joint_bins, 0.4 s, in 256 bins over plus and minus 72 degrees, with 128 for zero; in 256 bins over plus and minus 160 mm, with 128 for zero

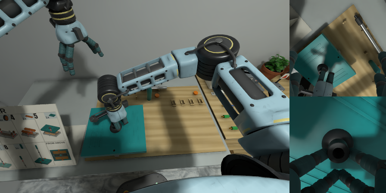R joints 94 13 -106 102 -90 73 -110, 389 28 122, 2 3 -100, 95 32 3, 22, tips 18 -18 129, 19 20 130, -19 7 130, -19 -3 130. L joints 106 17 -88 62 -80 103 -4, 558 99 340, 0 0 -100, 64 -77 0, 112, tips 19 66 131, 19 -66 131, -19 -66 131, -19 66 131. Torso joints 723. Base. Camera 127 -19 616, 59 -16 -79, -26 -97 0

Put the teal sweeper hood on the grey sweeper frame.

126 128 126 127 126 126 128 16 128 128 128 128 128 128 128 128 128 128 128 128 128 128 128 128 128 128 128 255 128 128 128 128 128 128 128 128 128 128 128 128 128 128 128 128
